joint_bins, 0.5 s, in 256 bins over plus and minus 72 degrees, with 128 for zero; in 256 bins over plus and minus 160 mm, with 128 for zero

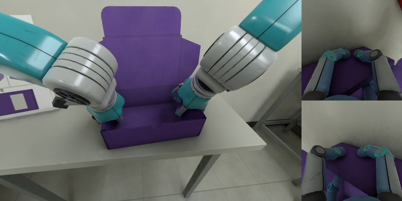R joints 93 36 -121 118 33 -61 -11, 437 -143 39, 55 2 -84, -65 65 -41, 35, tips 0 -25 120, 23 0 120, 0 23 120, -15 0 121. L joints 73 27 -96 109 -143 84 155, 427 83 28, 53 9 -84, 57 70 43, 13, tips 0 15 123, 13 0 123, 0 -11 122, -10 0 122. Torso joints 470. Base. Head -6 38. Camera 162 -8 276, 78 -8 -62, -10 -99 0

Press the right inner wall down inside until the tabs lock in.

128 128 128 128 128 128 128 28 128 132 126 124 128 126 128 124 126 132 128 124 128 128 128 128 128 128 128 1 128 128 128 128 128 128 128 128 128 128 128 128 128 128 128 128 128 128
